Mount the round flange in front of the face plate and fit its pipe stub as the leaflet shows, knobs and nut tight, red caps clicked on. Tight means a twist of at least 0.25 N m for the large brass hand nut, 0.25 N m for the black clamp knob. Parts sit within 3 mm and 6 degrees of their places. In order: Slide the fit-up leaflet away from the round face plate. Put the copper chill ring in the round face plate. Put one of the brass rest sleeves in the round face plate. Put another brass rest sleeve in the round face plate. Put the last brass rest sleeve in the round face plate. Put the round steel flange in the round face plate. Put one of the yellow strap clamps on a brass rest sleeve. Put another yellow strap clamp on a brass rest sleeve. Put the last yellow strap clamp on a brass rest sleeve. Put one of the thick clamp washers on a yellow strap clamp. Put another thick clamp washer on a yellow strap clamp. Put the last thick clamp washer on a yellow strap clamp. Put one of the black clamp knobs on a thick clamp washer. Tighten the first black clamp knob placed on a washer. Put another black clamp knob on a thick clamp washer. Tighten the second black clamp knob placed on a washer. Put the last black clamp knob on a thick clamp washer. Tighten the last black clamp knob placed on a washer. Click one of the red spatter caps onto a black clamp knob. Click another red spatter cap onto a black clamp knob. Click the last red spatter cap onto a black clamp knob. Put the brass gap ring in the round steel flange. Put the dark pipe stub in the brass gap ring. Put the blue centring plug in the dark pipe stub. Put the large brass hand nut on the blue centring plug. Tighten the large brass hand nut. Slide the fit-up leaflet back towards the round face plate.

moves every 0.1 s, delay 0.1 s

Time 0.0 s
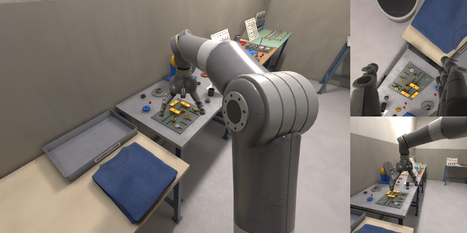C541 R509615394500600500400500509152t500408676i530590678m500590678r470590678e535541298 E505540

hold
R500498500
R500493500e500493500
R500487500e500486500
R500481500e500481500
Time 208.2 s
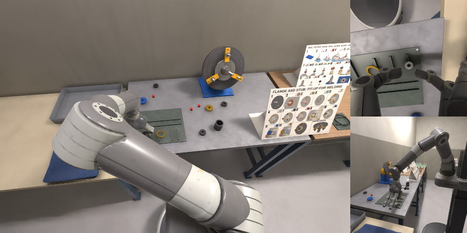C554 R451701360500600500400500508029t500473658i530624657m500525660r470625657e463568285 E500554

hold
hold
hold
hold
R500508500
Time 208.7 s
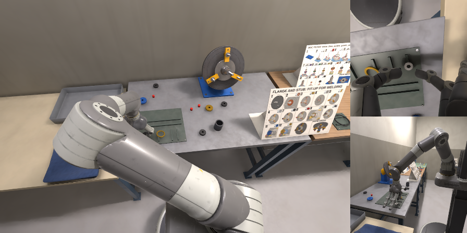C554 R451701361500600500400500509029t500473658i530624657m500525660r470625657e463569286 E500554

R499516500
R499516500
R500512500
R500506500
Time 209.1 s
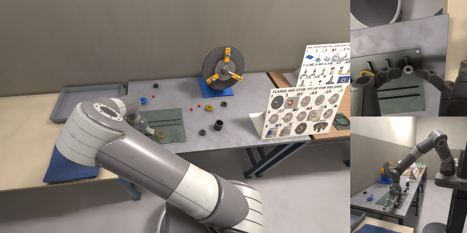C554 R451707360500600500400500509029t500473658i530624657m500525660r470625657e462572288 E500554

hold
hold
R501500500
hold
hold
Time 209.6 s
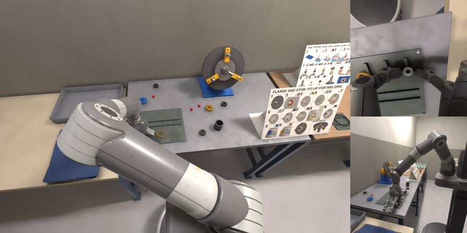C554 R451708361500600500400500509029t500473658i530624657m500525660r470625657e462572288 E500554

Rt500505500m500495500
hold
Rm500495500
Rt500503500m500495500
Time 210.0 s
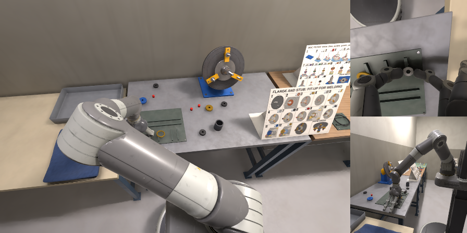C554 R451708361500600500400500509020t500477658i530624657m500520660r470625657e462572288 E500554

Rt500503500m500495500
Rt500503500m500495500
Rt500500499m500498498
Rt500501498i500497503m500495496r500498502
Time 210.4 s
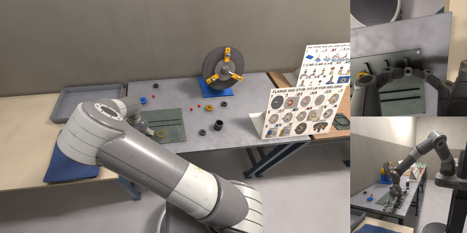C554 R451708361500600500400500509017t500478658i530624657m500518661r470625657e462572288 E500554

Ri500494505r500495504
Rt500503499i500493506m500494498r500493506
Rt500504499i500494505r500493505
Ri500492506m500493498r500492506
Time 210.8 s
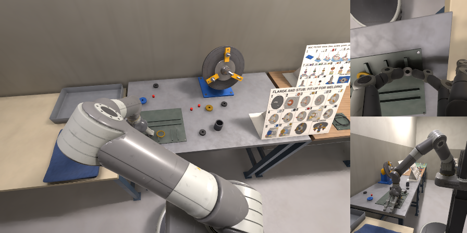C554 R451708361500600500400500509017t500477658i530618663m500517660r470618663e462572288 E500554

Rt500505498i500493505m500493497r500492506
R500495500i500494504r500492505
R500486500i500494504r500492505e502493493
R505480501501501500500i500493504m500492496r500493504e504489492
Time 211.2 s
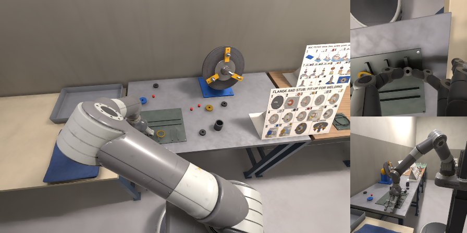C554 R451705361500600500400500509016t500477658i530610669m500517660r470607670e462571287 E500554

R511480503502503500500r500493504e507486494
R523481509503506501500i500495503r500494503e510485496
R534480513505510501500i500495503r500495502
R543479515507513502500r500496502
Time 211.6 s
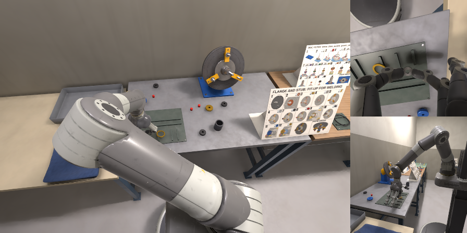C554 R461696364499600505402498518016t500477658i530603673m500517660r470600674e467564285 E500554

R546480516508515502500
R548482516508517502500e514483499
R547483515508518503500t500505498i500498500r500498501e514484499
R547483514509518504500e518483501
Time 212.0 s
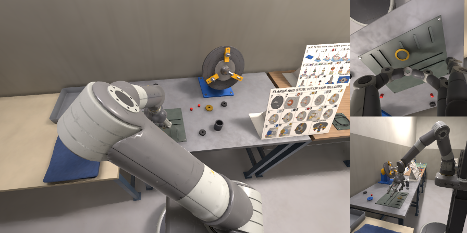C554 R481688372497598518410490542016t500477658i530599674m500517660r470598675e474555285 E500554

R549483514510519505500i500497501r500497501e522482502
R549483514510519506500i500496502e525481504
R548483514510520507500e529480506
R548482514510520509500e534479507
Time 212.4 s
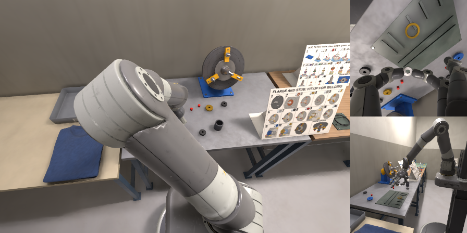C554 R503680378495594534428474564016t500477658i530595676m500517661r470595676e486546287 E500554

R549482513511520510500
R548482513511521510500
R548482513510521511500e527488507
R547483514510520513500e517495509
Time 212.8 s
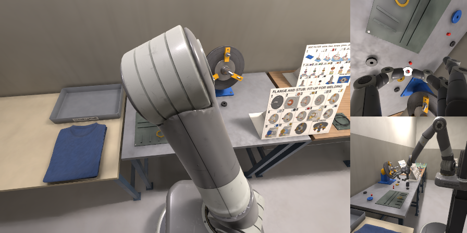C554 R524672385493587550457453577016t500477658i530595676m500517661r470594676e501538291 E500554

R547483515511520515500
R548483516512520515500
R548484516511519516500
R547486518511517517500
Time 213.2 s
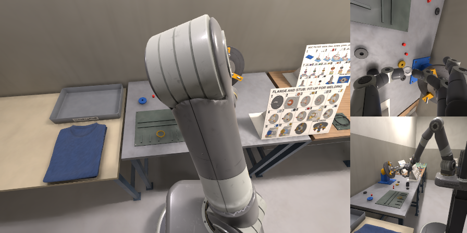C554 R545664392492575565495434575016t500477658i530594676m500517661r470594676e508538298 E500554

R548488519511516517500
R548490520510515517500
R547491522509514517500
R546493524509512517500
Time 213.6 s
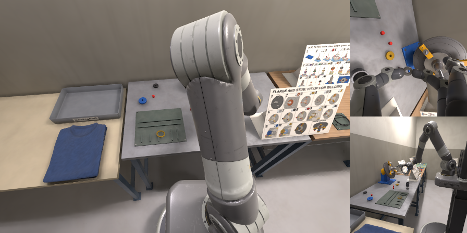C554 R566659402490562578530427562016t500477658i530594676m500517660r470594676e517543312 E500554

R546496526509510516500
R545499528508509515500
R542501530507508514500
R539504533507507513500
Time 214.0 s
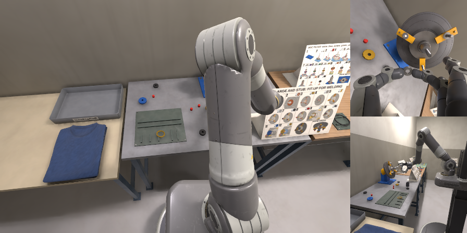C554 R586658415489550586555431547016t500477658i530594676m500517660r470594676e530553328 E500554

R535507536506506511500
R527509536505504508500
R516510533503503505500
R507510526501502502500
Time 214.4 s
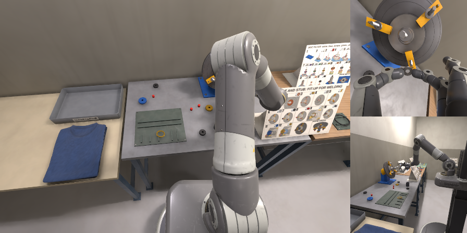C554 R599662430488543590567437539016t500477658i530594676m500517660r470594676e539566339 E500554

R501508518501501500500
R498505510
hold
hold
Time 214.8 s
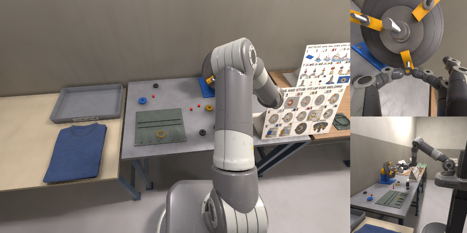C554 R600664435489542590567436538016t500477658i530594676m500517660r470594676e540569342 E500554

hold
hold
hold
R499499500501501500500
R498498500502503499500
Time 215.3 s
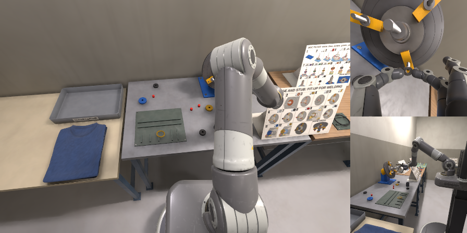C554 R599664435489542590567436538016t500477658i530594676m500517660r470594676e540569342 E500554

R498499502502503498500
R499501503
R500503504
R500503505
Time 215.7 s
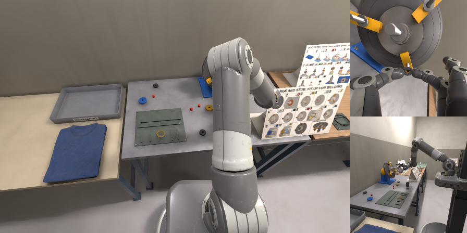C554 R599664436493540591567434534016t500477658i530594676m500517660r470594676e538570342 E500554

R499502505
R499502505
R499502504
hold
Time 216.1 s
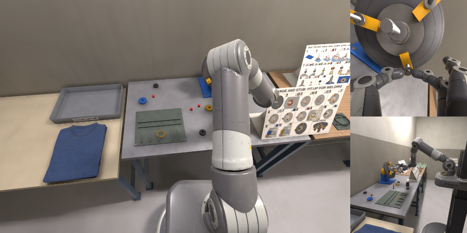C554 R599665438493540591567434534016t500478658i530594676m500517661r470594676e538571343 E500554

hold
hold
R499503508
R498507515
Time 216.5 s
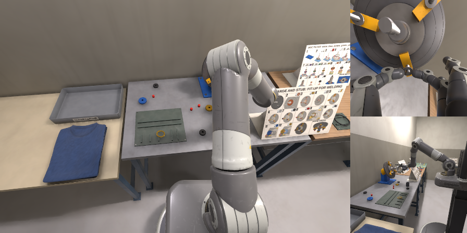C554 R598665440493540591567434534016t500478658i530594676m500517661r470594676e538572344 E500554

R498507515
R498505511
hold
R499501501
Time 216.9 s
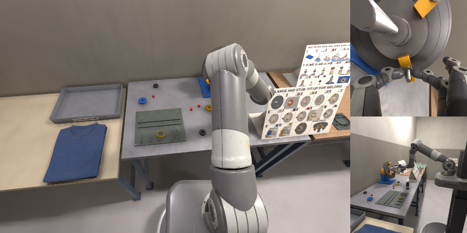C554 R598668445493540591567434534016t500478658i530594676m500517661r470594676e538575346 E500554

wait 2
Rt500502499m500495498
Rt500499500m500499500
Rt500498500m500502500
Rt500497500m500503500
Rt500496500m500504500
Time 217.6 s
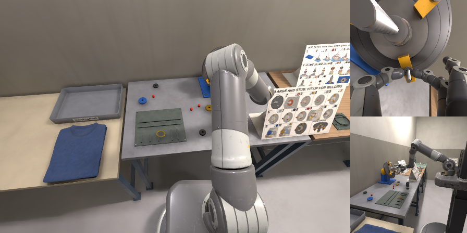C554 R598668445493540592567434534017t500477658i530594676m500518661r470594676e538575346 E500554

hold
Rm500503500
Rt500497501
R501498496m500501500
R502494488
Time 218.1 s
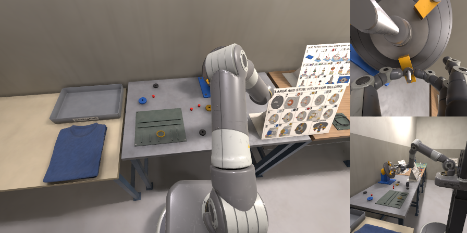C554 R598668445493540591567434534025t500474657i530594676m500522661r470594676e538575345 E500554

R503490479t500501500i500511494r500511494
R503487474t500503500i500517491r500517491
R503487474i500517490r500517490
R503489478i500516489r500515490
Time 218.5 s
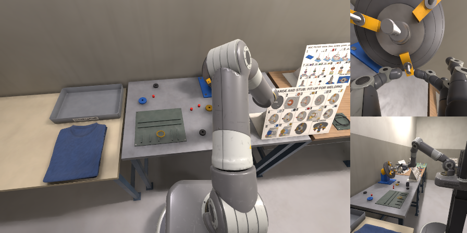C554 R599663435493540592567434534025t500474658i530607670m500522661r470607670e538568341 E500554

R502492483i500514490r500513491
R501494489i500510492r500509493
R501496494i500506495r500506495
hold
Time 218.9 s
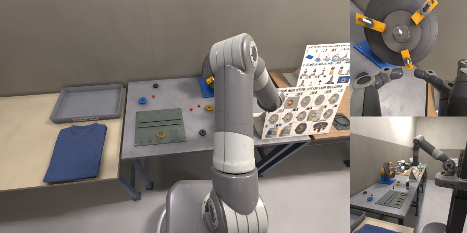C554 R600660429493539592567434534024t500475658i530622659m500522661r470622659e538565339 E500554

Rr500503497
Rr500505496
hold
Rt500498503m500503502
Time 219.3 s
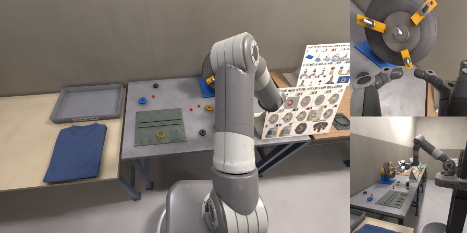C554 R600660428493540591567434534024t500475658i530624657m500522661r470621660e538564338 E500554

Rt500484514m500517513
Rt500462520m500541519
Rt500446515m500554514
Rt500448505m500548504
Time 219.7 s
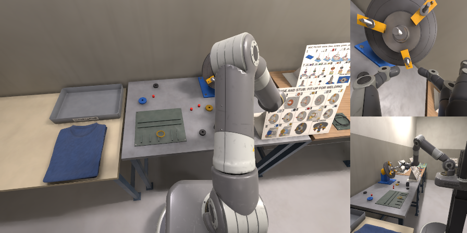C554 R600660428493540591567434534058t500460672i530624657m500541675r470623659e538564338 E500554

Rt500469499m500529498
Rt500484496
hold
hold
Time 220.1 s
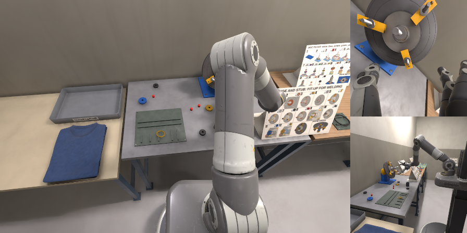C554 R600660428493540591567434534152t500410677i530624657m500590678r470623659e538564338 E500554

R498501498499501504500t500506499m500492500r500502498
R495503496497503509500t500511500m500488500
R492507498493505516500t500511499m500489499
R489512502490508523500t500509499m500490499r500502498
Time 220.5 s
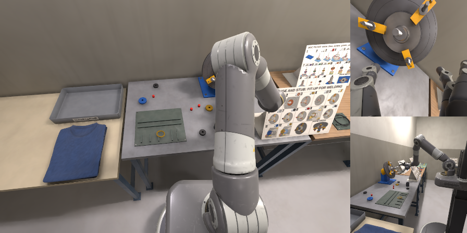C554 R598661427492542590575443534139t500417677i530625657m500580679r470623659e539563337 E500554

R489516502487511527500t500507499m500489499
R489517500485512530500t500506500m500488500e503499500
R491515499485514530500t500506500m500488500e503501501
R492516497484515529500t500507500m500487500e503501501
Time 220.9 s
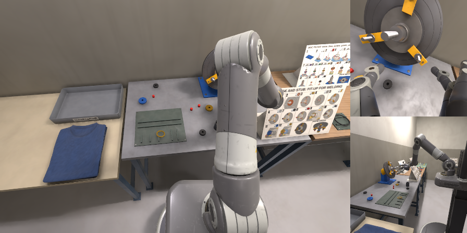C554 R594668427486553584594480528120t500425676i530625657m500568678r470622660e540562337 E500554

R494515495483516528500t500508500m500488500e503502501
R495514495483517527500t500508500m500488500
R496514494482519526500t500509500m500488500
R496513494482520525500t500509500m500488500
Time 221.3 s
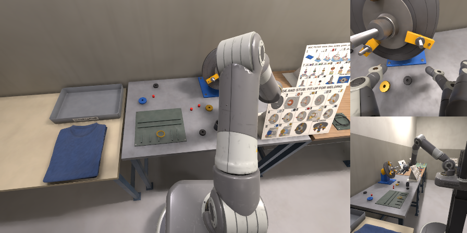C554 R590676425479567571595532498094t500434676i530625657m500551678r470622660e542564338 E500554

R497512494481520524500t500510499m500488500
R498512494481521523500t500510499m500495500
R498512494480522522500t500510500m500495500e496514510
R498512495480523521500t500511500
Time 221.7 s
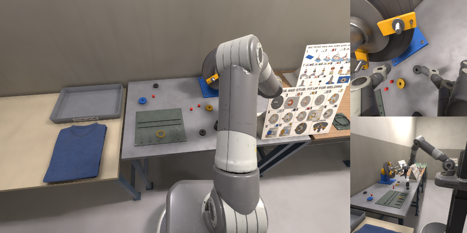C554 R589681422473577558570557457071t500445675i530625657m500540678r470622660e541568341 E500554

R498513495479524519500t500512500m500497500
R499512496479524518500t500512500
R499511498479524516500t500502500i500499501m500494499r500502498
R499512499478525515500t500502500i500500499m500499500r500503497
